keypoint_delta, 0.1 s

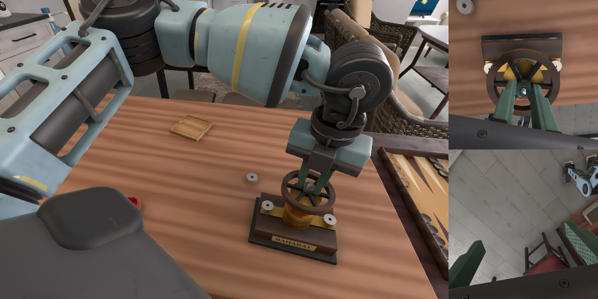R 335 236 -505, 0 100 0, -77 0 64, 110. L 162 319 257, 1 100 0, 86 0 -51, 20. Base. Head 40 42. Camera 1288, 0 67 74, 100 0 0

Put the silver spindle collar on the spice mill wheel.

R500500500 L500500500512500493488500507 E500500
